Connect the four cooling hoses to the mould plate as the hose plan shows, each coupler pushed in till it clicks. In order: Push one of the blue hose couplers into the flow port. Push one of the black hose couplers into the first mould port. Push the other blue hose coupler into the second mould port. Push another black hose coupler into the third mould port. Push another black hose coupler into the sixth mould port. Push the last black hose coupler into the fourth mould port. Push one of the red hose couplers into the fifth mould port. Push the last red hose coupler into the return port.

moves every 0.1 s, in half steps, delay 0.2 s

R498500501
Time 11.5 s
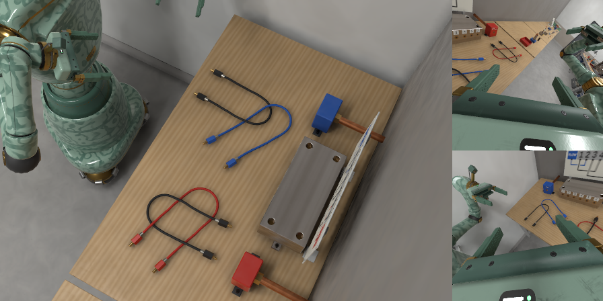C567 R428783433580550534534509406110e372816376 L473802485481531407406467508110e468844576

hold
L498498501 B502499500
R500498500 B505497499
B508495499
B510494499
B512493499
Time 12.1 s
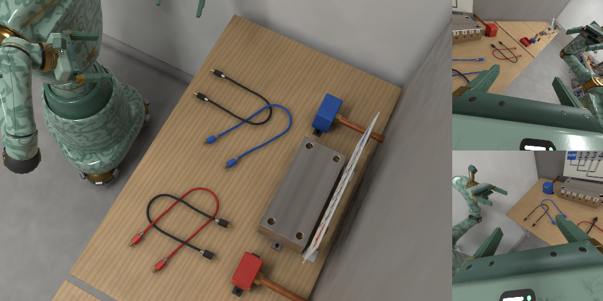C567 R428783432580550534534509406110e373816375 L474802483481531407406467508110e468844575

B515491498
B517490498
B518489498
B520488497
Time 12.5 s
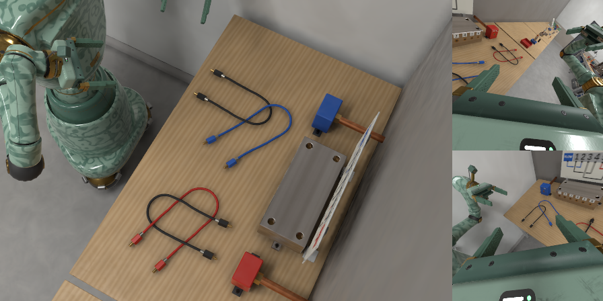C567 R432782427580550533533509406110e376816370 L477802477480531407406467509110e472844569

B522487497
B524486497
B525485497
B526485497
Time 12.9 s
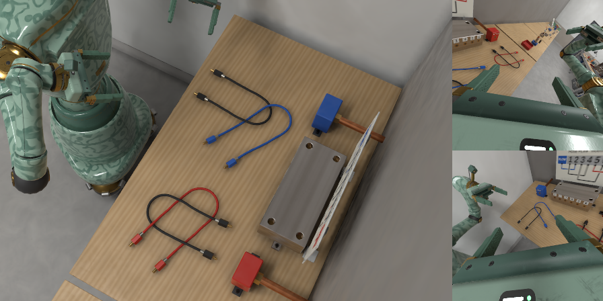C567 R436783418580550533533509406110e380816362 L482802469480531407406467509110e478844560

B527484497
B528484497
B528483496
B528483496
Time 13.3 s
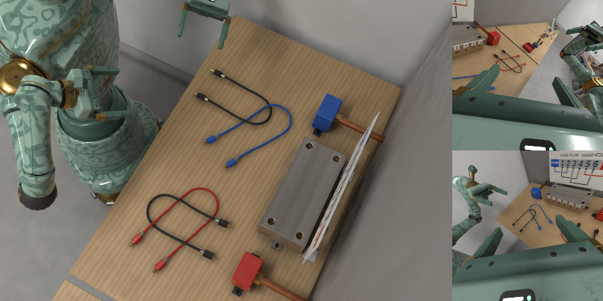C567 R444783405581550532532509406110e387816351 L490802456479531407406467510110e486844548

B528483497
B528483497
B528484496
B528484496
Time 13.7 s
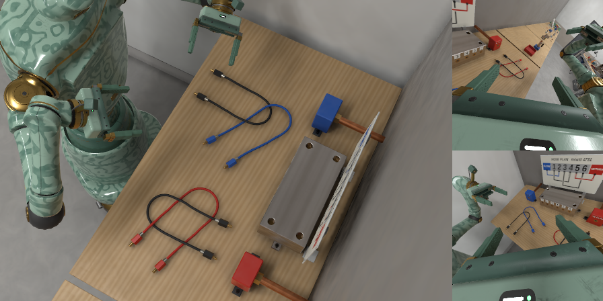C567 R451783392581550531531509405110e393816339 L498802442478531408406467511110e495844535

B527484497
B526485497
B524486497
B523486497
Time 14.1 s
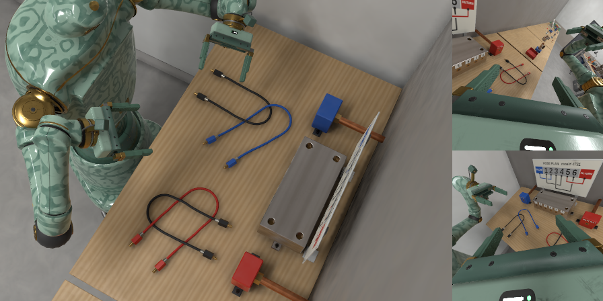C567 R458783380581550530530509405110e399816327 L505802429477531408406467512110e503844522

B521487498
B520488498
L498500501 B518490498
B516491498
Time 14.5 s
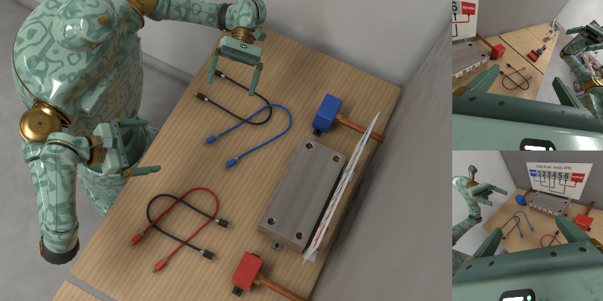C567 R463783371582550530529509405110e404816317 L510802420476531408407467513110e510844511

B513492498
B511493498
B509495499
B507496499
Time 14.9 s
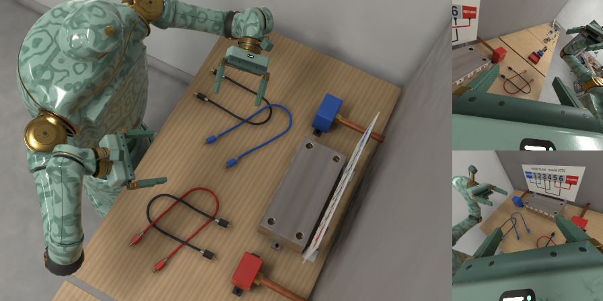C567 R467783363582550529529509405110e408816310 L515802411476531408407467514110e514844503

hold
B501499500
hold
hold
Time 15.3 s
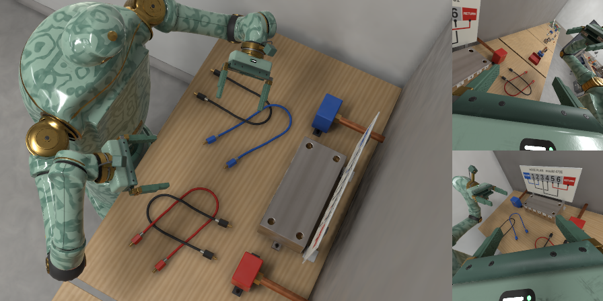C567 R468783360582550529528509405110e409816307 L516802409475531408407467514110e516844500

hold
E502500
E515500
E533500
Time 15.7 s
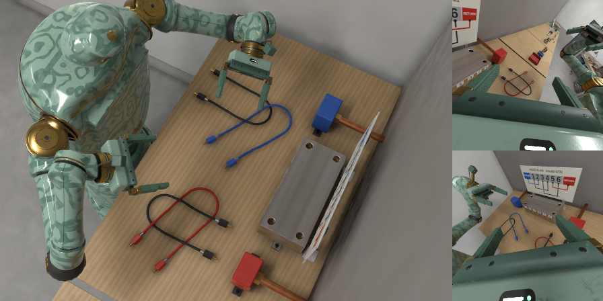C567 R468783360582550529528509405110e409816307 L516802409475531408407467514110e516844500

E544500
E537500
hold
hold
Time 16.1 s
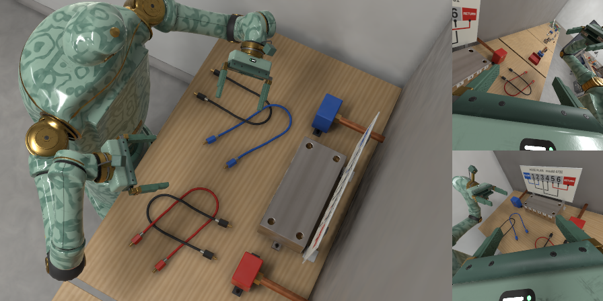C567 R468783360582550529528509405110e409816307 L516802409475531408407467514110e516844500

hold
hold
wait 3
E500512
E500532
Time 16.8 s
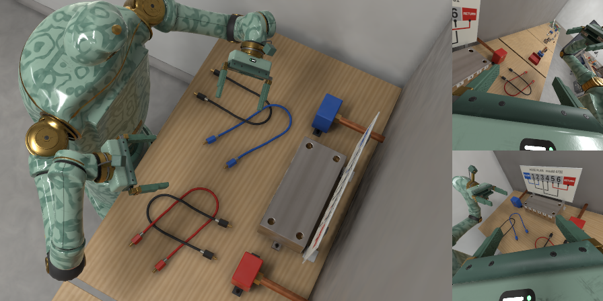C567 R468783360582550529528509404110e409816307 L516802409475531408407467514110e516844500

E500549
E500547
hold
hold
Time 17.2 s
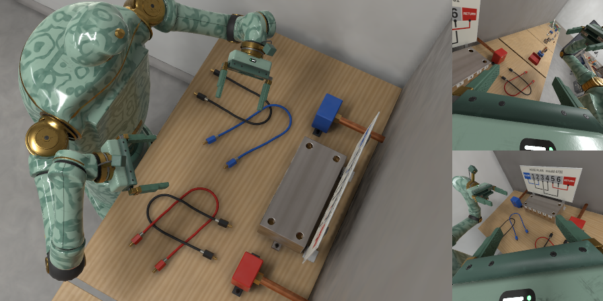C567 R468783360582550529528509404110e409816307 L516802409475531408407467514110e516844500

hold
hold
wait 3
L498518501503508496460
L497544499508516494460
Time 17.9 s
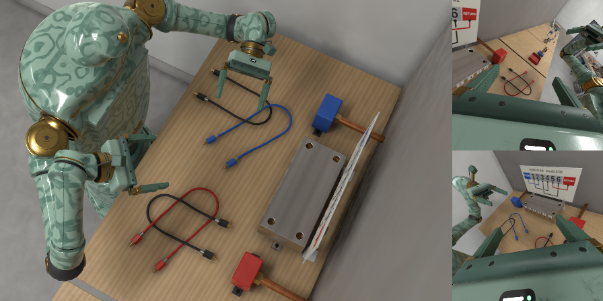C567 R468783360582550529528509405110e409816307 L516802409475531408407467514110e516844500

L498580496516528488460
L497608495520538482474
L498626496520542477500e500498504
L499634498521544475500e503496496
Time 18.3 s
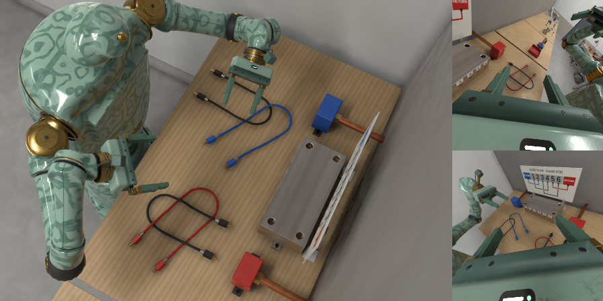C567 R468783361582550529528509404110e409816307 L516812408467539414407470523070e516845502

L501634497520542473500e505494491
L503632496518540472500e507494486
L503634496515540471500e506496480
L505632496514538469500e503498474
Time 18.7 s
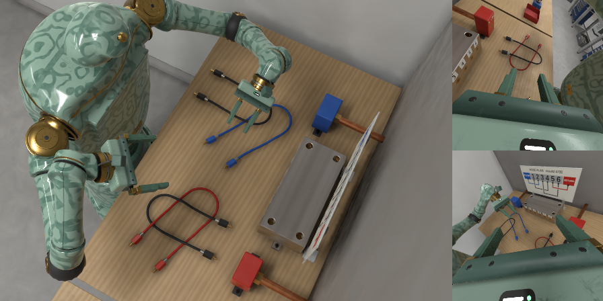C567 R468783360582550529528509404110e409816307 L516837407452556432413480545044e516844501

L506626495513538467500e503498468
L507618497511538466500
L505590497507530472500
L504556498502518481500
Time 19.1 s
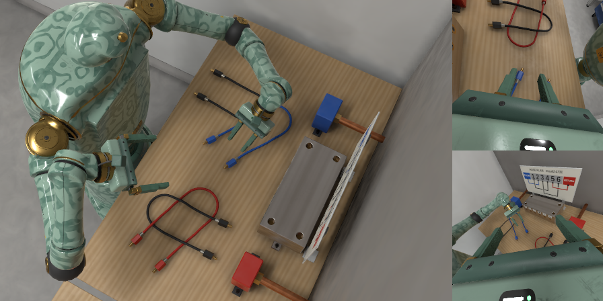C567 R468783361582550529528509404110e409816307 L518870406450576457429493570044e517844496

L503524501500508491500
L500506500501502497500
hold
hold
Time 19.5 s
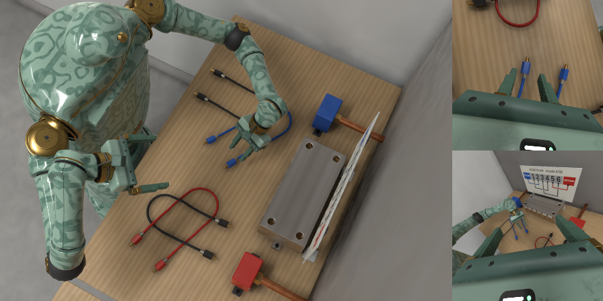C567 R468783360582550529528509404110e409816307 L519884406456584467440500580044e517844492

hold
hold
L498498501
hold
L498498501
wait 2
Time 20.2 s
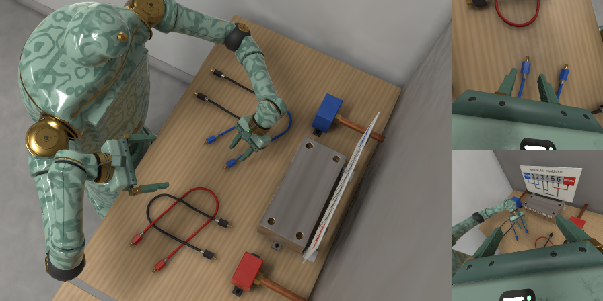C567 R468783360582550529528509405110e409816307 L519884406456584468440500580044e517844492

L495516494
L488536488
L483550483
L486552484499500498500
L489540490
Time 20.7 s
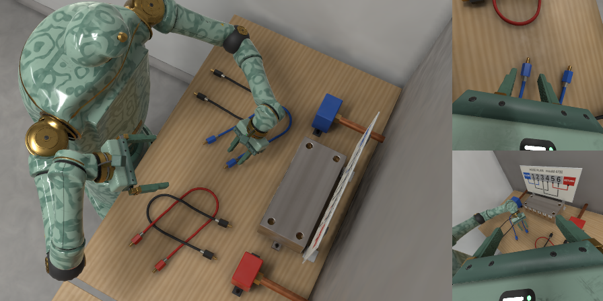C567 R468783360582550529528509404110e409816307 L517889404456584468440500580044e516846491

L494524496500500500460
L497510499500500500460
L498508501500500500462
hold
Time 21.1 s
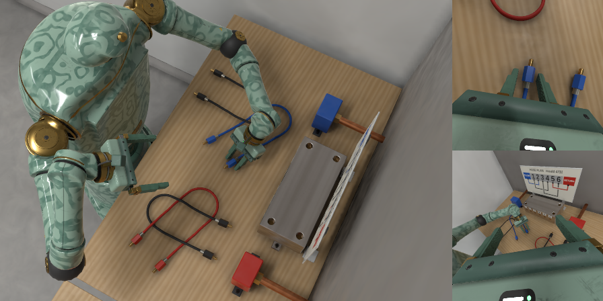C567 R468783361582550529528509404110e409816307 L516896402457584467440501580024e514850488

L497506504
L498494505503494501500
L503478507503486501500
L518452514500472500500e500498533
L531436523500458500500e499498549
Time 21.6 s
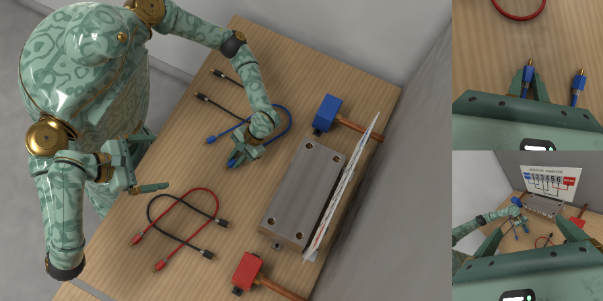C567 R468783360582550529528509404110e409816307 L516896402457584467439500579021e514850489

L549440539500442500500
L567452555502428499500
L580466569502420499500
L585482578500418500500
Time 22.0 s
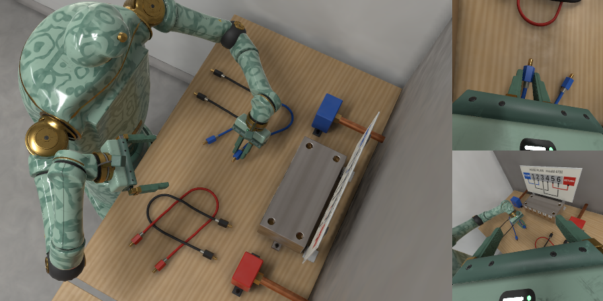C567 R468783360582550529528509405110e409816307 L522885407469584455418500557021e514849499

L587494583500418500500
L586498586502416499500e468504564
L587500587502416499500e469504552
L588502589502416499500e476500542
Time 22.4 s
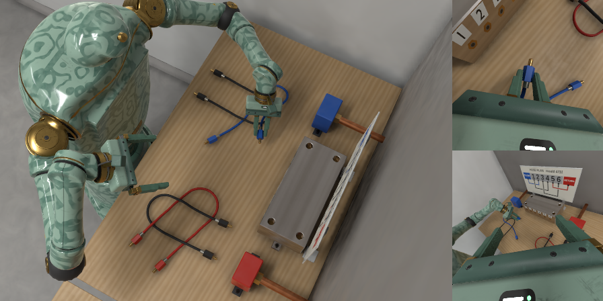C567 R468783361582550529528509405110e409816307 L540880423500584445400500499021e509849518

L588504589502416499500e483500530
L585508584502420499500e490500516
L577518570502430499500e501494506
L566524551502444499500e508488498
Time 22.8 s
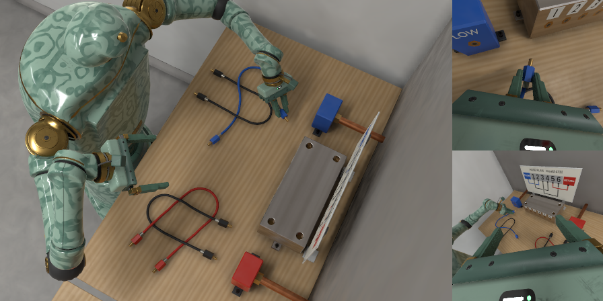C567 R468783361582550529528509405110e409816307 L557880440528584453415500447021e503849527

L546524532502464499500e511490495
L526518514500482500500e508494494
L511510504500492500500
L503502501
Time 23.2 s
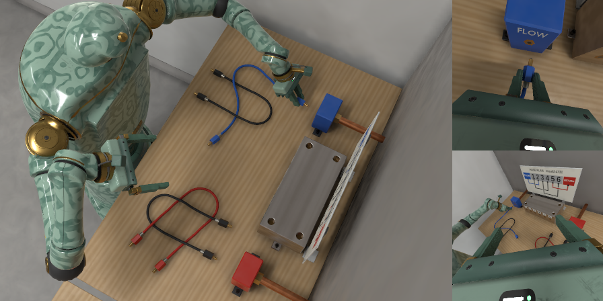C567 R468783360582550529528509404110e409816307 L574884454547584473450500413021e504847527

hold
hold
L507498492
L517498485e516494482
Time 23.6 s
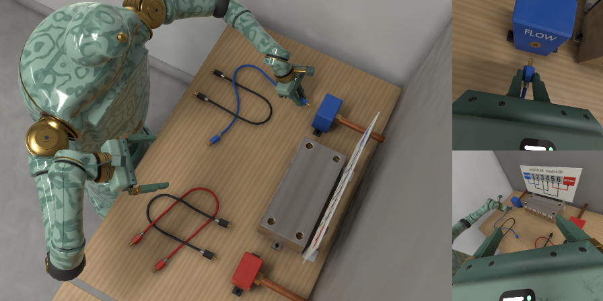C567 R468783360582550529528509404110e409816307 L575886455548584474453500412021e504847527

L523500483e521488479
L526500484e518492476
L522498485500500500500e514494478
L517498490e513492485
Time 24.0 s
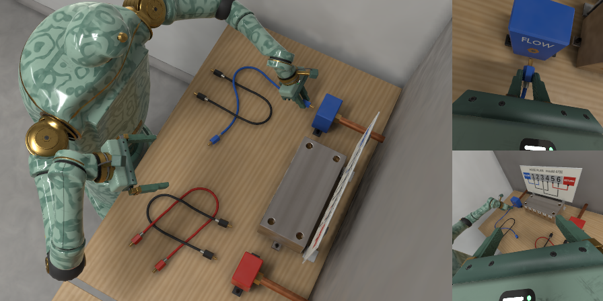C567 R468783360582550529528509404110e409816307 L579886453548584474453500412021e507846524

L510500493e511492490
L506498495e508492494
L505498496
hold
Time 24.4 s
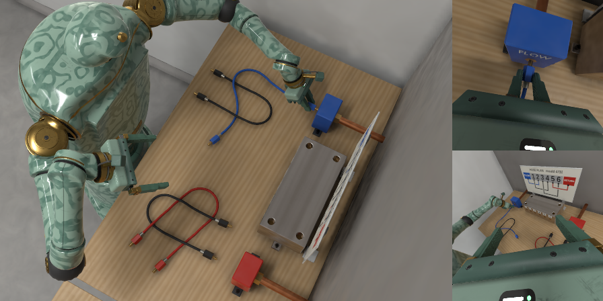C567 R468783361582550529528509404110e409816307 L583886451548584475453500412021e510844521

hold
L508500494
L514500491
L521500488
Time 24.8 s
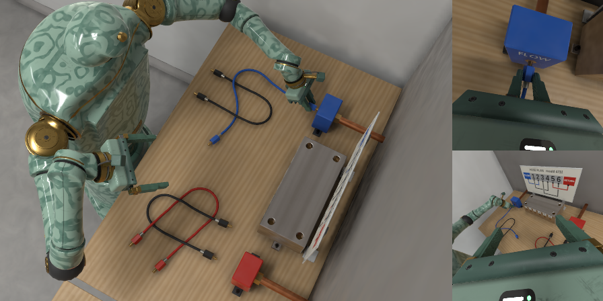C567 R468783361582550529528509405110e409816307 L583886450548584475453500411021e510844520

L524500485
L527500483
L528500485e511496482
L525500486e508494488
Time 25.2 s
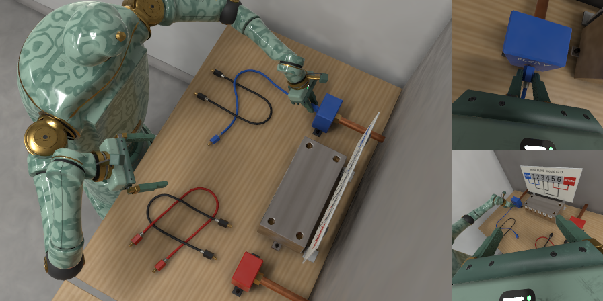C567 R467782361582549529528509405110e409816307 L585885449547585476454500411021e512844517

hold
L516500492
L507498497
L499498498e498496514
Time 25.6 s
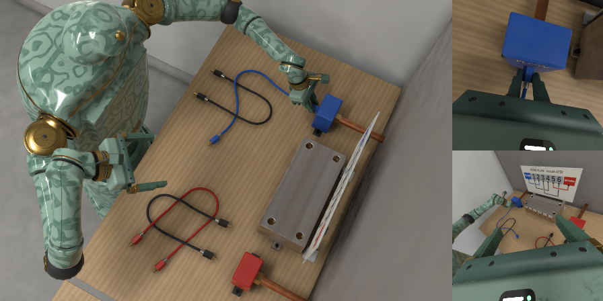C567 R467782361582549529528508405110e409816307 L585886449546585476453500412021e512842516

L492498502
L491498500
L491498500
hold
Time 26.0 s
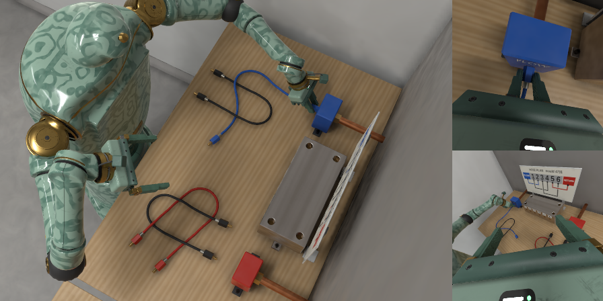C567 R468783360582550529528509404110e409816307 L585886449548584475453500412021e512842519

hold
L498498496
L506498493501500502523
hold
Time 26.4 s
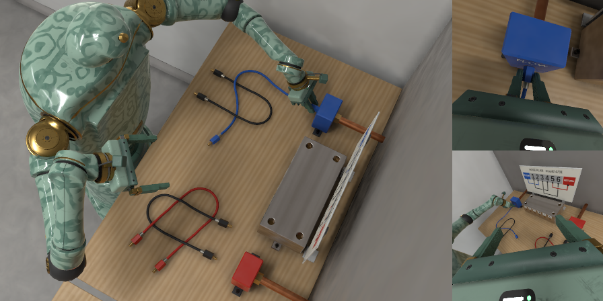C567 R468783360582550529528509404110e409816307 L585886449548584475453500412021e512842519

hold
hold
L498496501
L492484506
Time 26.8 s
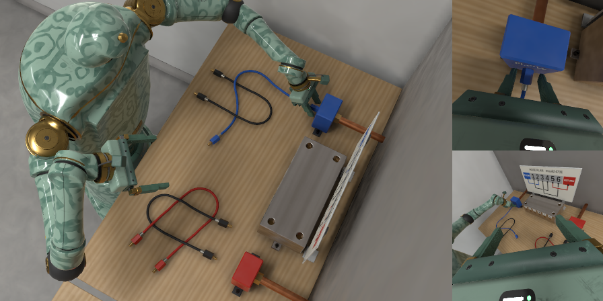C567 R468783360582550529528509404110e409816307 L586886448548584475453500412044e513842518

L483468510
L467448515499506498500
L453438517500514500500
L436452514501534502500
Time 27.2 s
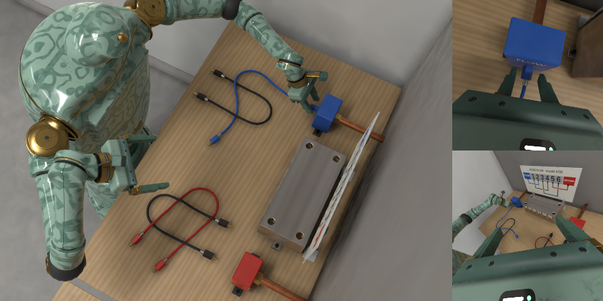C567 R468783360582550529528509405110e409816307 L584881450548584475453500412044e512840520

L426472506499558503500
L417492501499578503500
L411502499499588503500
L409502498499592503500
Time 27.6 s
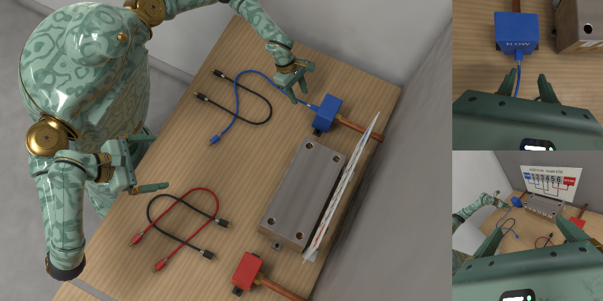C567 R468783360582550529528509405110e409816307 L569872452537584461428500431044e508834532

L408500501498594501500
L407500504499596503500
L406500506499596503500
L407498508499594503500
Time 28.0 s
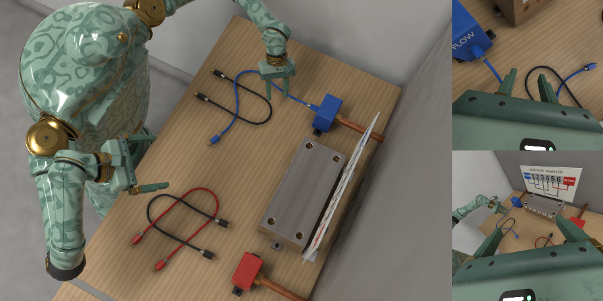C567 R468783360582550529528509405110e409816307 L550873452505585447400501491044e504829540

L405498509499594503500
L404498512499594503500
L403498514499594503500
L406500515499594503500
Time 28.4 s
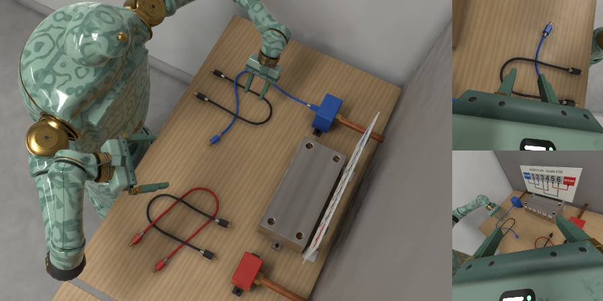C567 R468783361582550529528509404110e409816307 L533873454474585454413500550044e505828539

L411502517499594503500
L415512517501594502500
L420522517501594502500
L428532516499590503500
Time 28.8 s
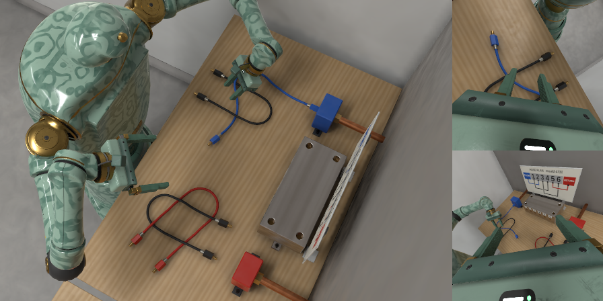C567 R468783361582550529528509404110e409816307 L511874457449585486474500597044e510827533

L439538515498582501500
L455532512500562500500
L473520508500540500500
L486508504500520500500
